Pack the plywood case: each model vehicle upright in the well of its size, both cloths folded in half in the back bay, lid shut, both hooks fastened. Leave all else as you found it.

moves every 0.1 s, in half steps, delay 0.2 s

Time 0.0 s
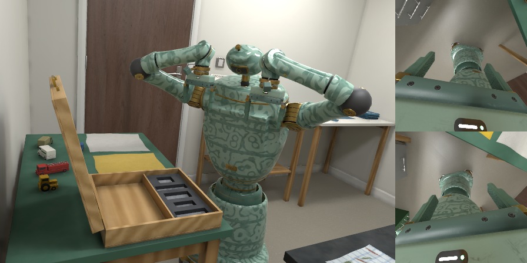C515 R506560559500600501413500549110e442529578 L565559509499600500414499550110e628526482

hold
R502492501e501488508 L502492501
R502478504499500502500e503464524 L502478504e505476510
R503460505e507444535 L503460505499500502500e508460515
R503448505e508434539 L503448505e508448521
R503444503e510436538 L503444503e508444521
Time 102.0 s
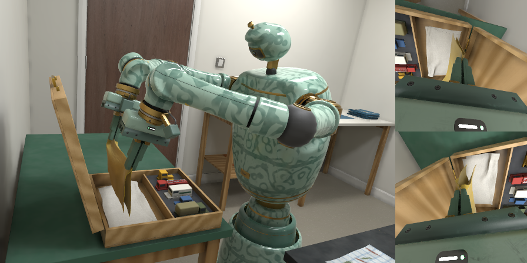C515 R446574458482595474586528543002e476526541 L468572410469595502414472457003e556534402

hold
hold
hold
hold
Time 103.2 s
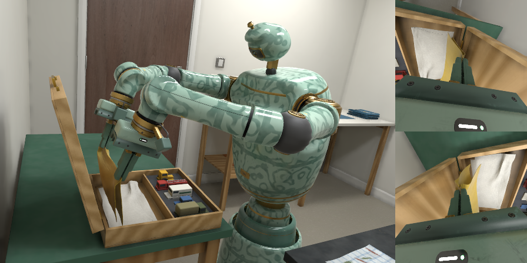C515 R439581455476593471584535542002e476530540 L462578407462593499416465458003e555538403

R481528491498502506500 L484528491
R498530496 L498530499
R520530510501500498500 L520530510501500498500
R537534522504500493500 L538534520504500493500
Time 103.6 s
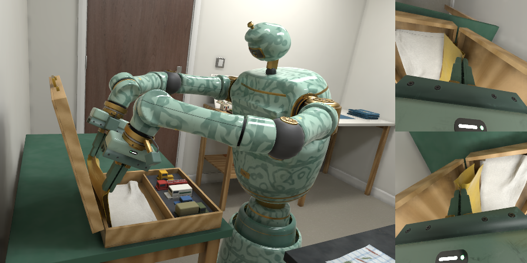C515 R434588452471590469582540541002e477535537 L457585405458590496418460459003e552542405

R549538527505498488500 L551538526505500488500
R556540528506498487500 L556540528506500487500
R557540529508500485500 L557540529506500487500
R557540529508500485500 L557540529508500485500
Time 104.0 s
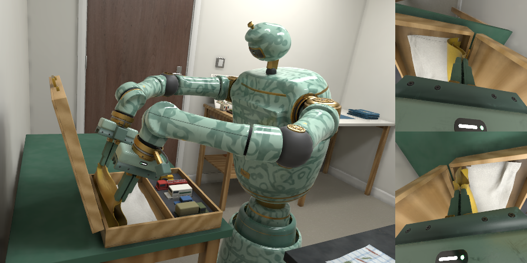C515 R442595456476593470584535542002e475538541 L465593409463593498416465458003e557546402

R557540529506500487500 L557540529509500487500
R554540529508500488500 L556540528508500488500
R551538526508500488500 L551538526505500488500
R544536523506500490500 L545536524505500488500
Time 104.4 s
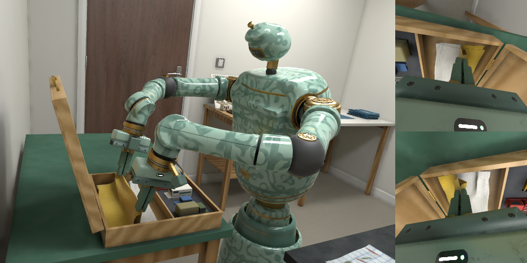C515 R454604462485596475587525543002e472541546 L477601415471596503413476457003e563549399

R524532513504500493500 L527530515
R507526504 L509524505
R500514500 L501514498501500498500
hold
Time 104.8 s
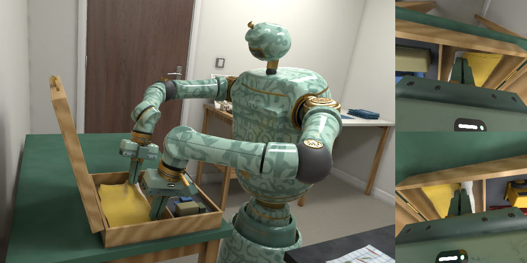C515 R462612466492597479588517544002e472545549 L484609419477597506412482456003e567552398

L500500500
R502500501
R502500501500500500532 L500500500500500500532
hold
hold
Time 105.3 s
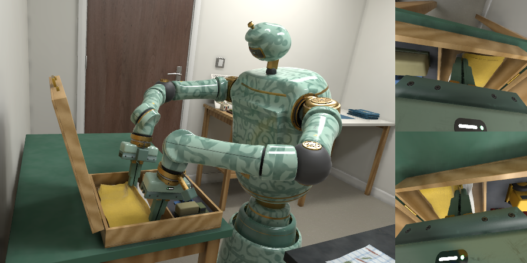C515 R461613466492597479588517544002e472546548 L484610418478597507412483456003e567553398

hold
R500496500 L502494501
R500478500 L502474501
R503458503 L502448501499500502500
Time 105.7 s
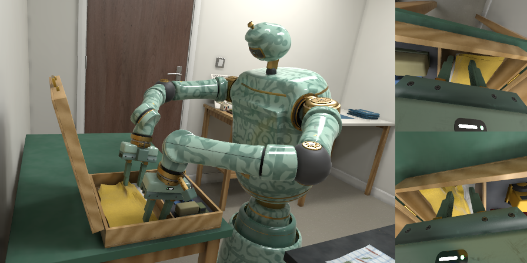C515 R462613466492597479588517544034e472546548 L484610418478597507412483456035e567553398

R505436507 L499424502496502502500
R507428514499498502500 L493412502493506502500
R502434528495484506500e486470543 L477414501480518504500
R499450544492470512500 L462424501466530505500
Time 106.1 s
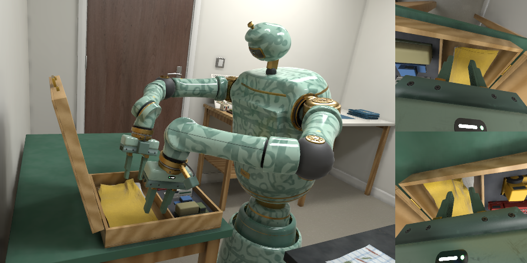C515 R462605466492597479588517544034e471541550 L484601418477597505412482457035e567548397

R494462559490460518500 L450426499459534507500
R494468564490458518500 L448426499458534508500
R499470565490458518500 L448426499458536508500e461454527
R500470564490458518500 L448426499458536508500
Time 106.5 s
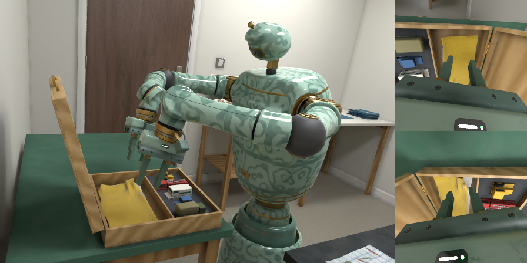C515 R461594475488595471577527558034e468535562 L477584418473596490407471478035e560536400

R504476562490458518500 L448426499460536510500
R510482559490456518500 L445424499460536510500
R520488553488456516500 L446426501461534508500
R527492548487458512500 L446424501458536508500
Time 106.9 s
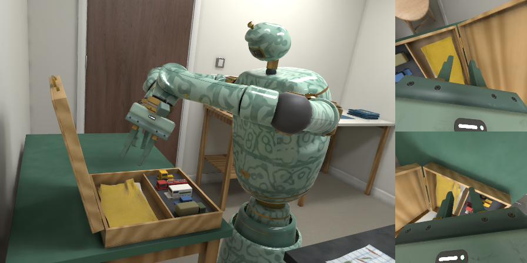C515 R461588488487591460551541576034e467534582 L466568418461587470408464514035e553527406

R534498543484458510500 L448424502458536508500
R542504540482458505500 L446424504460536510500
R553508536480458504500 L445422505460536510500
R560514534480458504500 L445422505460536510500
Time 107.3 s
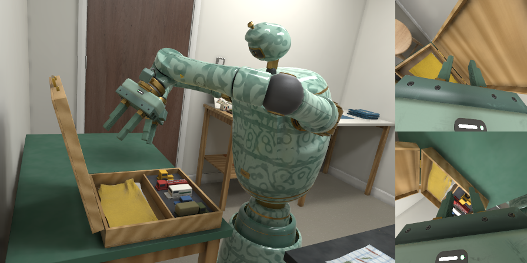C515 R467586498492585447520553582034e470536600 L454553418447574458418468547035e549518411

R566518531480456504500 L447424506460536510500
R566520528480456504500 L449426506461534508500
R565520525483460504500 L452432506464532508500
R561518524485464502500 L458438506469528508500
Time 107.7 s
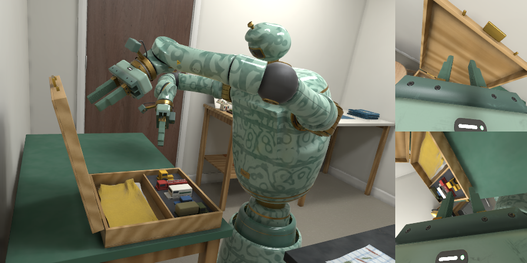C515 R479589506508576435493565575034e476542613 L442536419431556455436482575035e546513416

R547514520487472502500 L471456506476520506500
R531508514490480502500 L483472504485512505500
R516504506 L492486501
R506500502 L498494499499502502500
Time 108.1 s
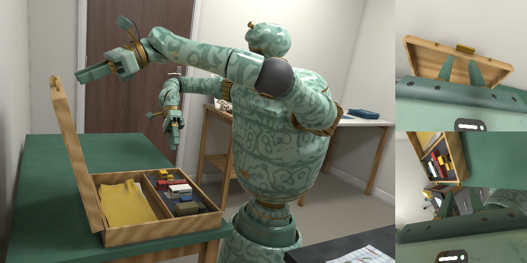C515 R492592511524568431473573563034e480546620 L433524421420543458453498588035e544511419

L502500501
hold
hold
hold
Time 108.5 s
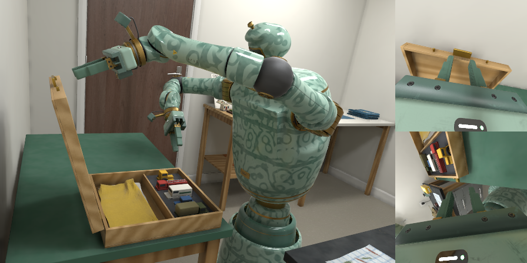C515 R494593512526567430470574560034e481547622 L432522421418540459455500589035e544511419

R503500500
hold
R503500500
hold
hold
L503498500500500500532
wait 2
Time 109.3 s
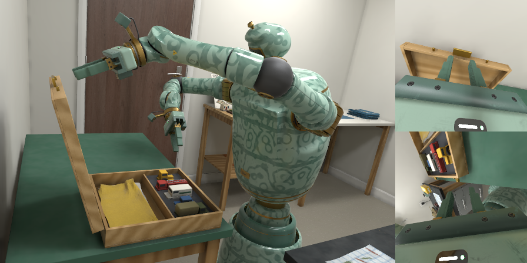C515 R494593511526567430470574560034e481547621 L432522421418540459455500589035e544511419

hold
L497500500
L483502493
L467506487
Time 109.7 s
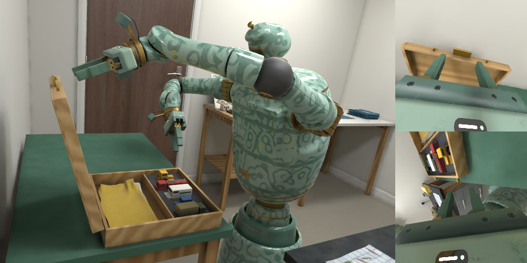C515 R494593511526567430470574560034e481547621 L432522421418540459455500589067e544511419

L459508483
L464510484
L468510485
L472512486
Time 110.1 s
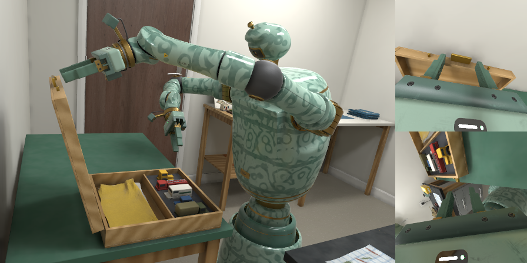C515 R494593511526567430470574560034e481547621 L425524418418541459455500589067e540514423

hold
L497502497
hold
hold
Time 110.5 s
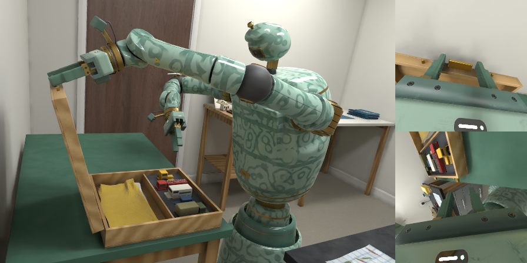C515 R494593511526567430470574560034e481547621 L420526416418541459455500589067e535517427

L500498500500500500478
hold
hold
hold
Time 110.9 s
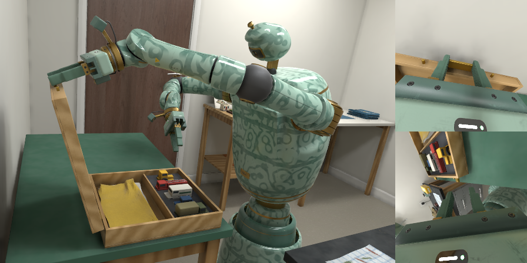C515 R494593511526567430470574560034e481547621 L420526415418541459455500589050e535517427

L502498501500500500494
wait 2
L528492514502500494500e515490483
L557486529505500488500e531476468
L583484541509500484500
L595488546509500481500
L600496550510500480500
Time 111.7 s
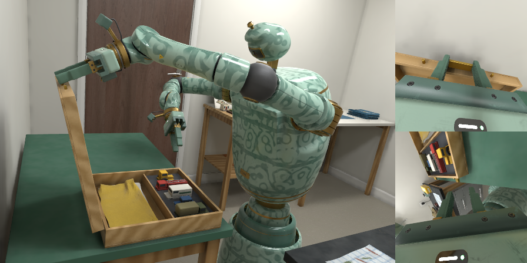C515 R494593511526567430470574560034e481547621 L425525418420544460455500589050e539515424

L604504551511498478500
L605514553511498475500
L603522553511500475500
L601532551510500477500
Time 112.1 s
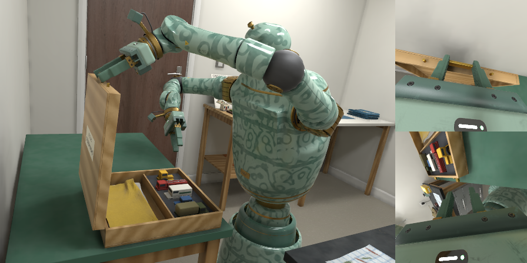C515 R494593511526567430470574560034e481547621 L446523428426557464456500590050e550506416

L600540550510500477505
L598548549511500475504
R500500500 L594556548511500475500
L591564548511500475500
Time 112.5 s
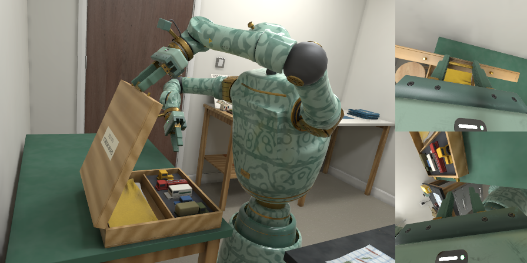C515 R494593511526567430470574560034e481547621 L468529439435569468455499590050e559501412

L585570545511500475500
L579576543508500475500e496522489
L576582540510498477500e493530486
L572588539510498477500
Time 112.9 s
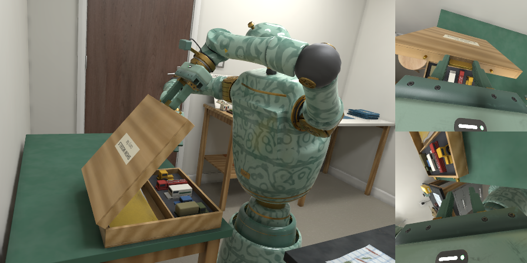C515 R494593511526567430470574560034e481547621 L487541448446581475456499590050e564502408

L566594537511498475500
L557600532511498475500
L551604526510498477500
L542608521510498477500
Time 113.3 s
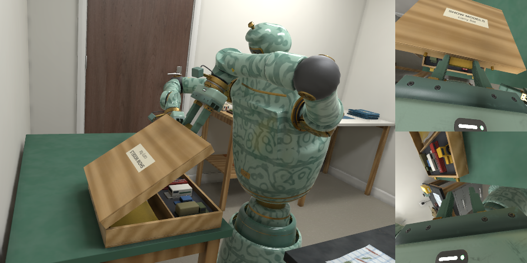C515 R494593511526567430470574560034e481547621 L502559456459589481456499590050e563509405

L537610519510498477500
L528604514510498480500
L520590510507498483500
L513570506505498486500
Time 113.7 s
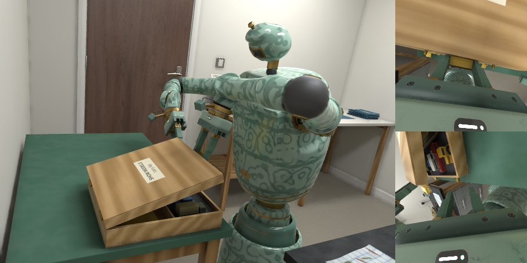C515 R494593512526567430470574560034e481547621 L512581461474596488456499590050e559520403

L509554505505498488500
L507540504504498490500
L506532502
L506518502501498496500
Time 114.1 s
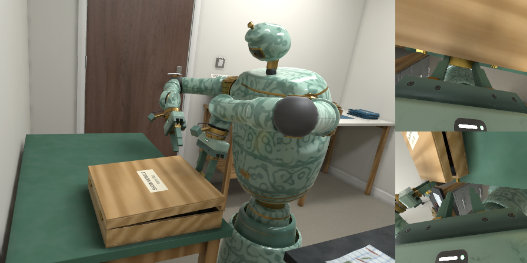C515 R494593511526567430470574560034e481547621 L515597462483598492456500590050e556530403

hold
hold
R500500500500498500536 L504504501501498496540
L504504501501498496540
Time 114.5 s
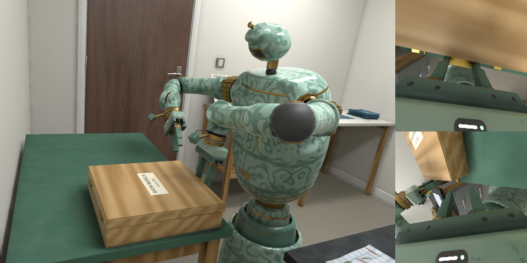C515 R494593511526567430470574560034e481547621 L515600462485599493456500590050e555532403

R502498501500500500500 L504504501500498497540
L502500501500500500530
hold
hold
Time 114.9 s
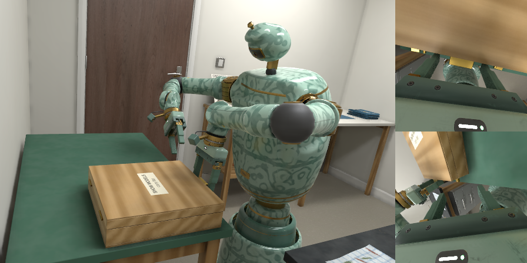C515 R494593511527567431470574560070e481547621 L516601462486599493455500590105e555533403

R503500497 L503484500
R504502493 L507458498
R508502488e491494489 L511452491507496501500
R509502487 L513466482520492504500
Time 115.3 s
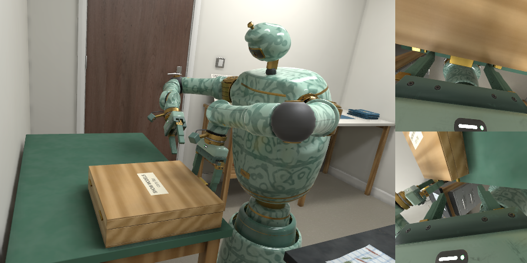C515 R494593511527567431470574560070e481547621 L516599462486599493456500590110e555532403

R510502482 L515486471530488505500
R510504480 L515500465533486505500
R511504478 L515504462534486506500
R513504476 L515504462534486506500
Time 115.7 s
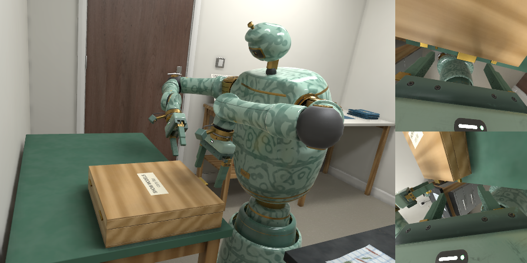C515 R496594508527567431470574560070e479547618 L519593458484598508450485585110e567532397

R513504476 L515502462534486506500
R513504476 L515502462534486506500
R514504478 L515502462533486505500
R514504478 L513502461533486505500
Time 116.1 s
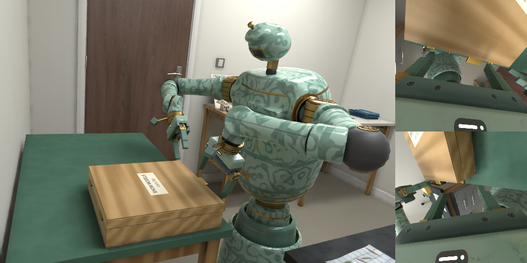C515 R498595503527567431470574560070e476548613 L521594450477593530443462573110e589539390

R510504480 L513502461533486508500
R509504481 L513500461533486508500
R508502485 L515500462532488506500
R508502488 L513500464530488505500
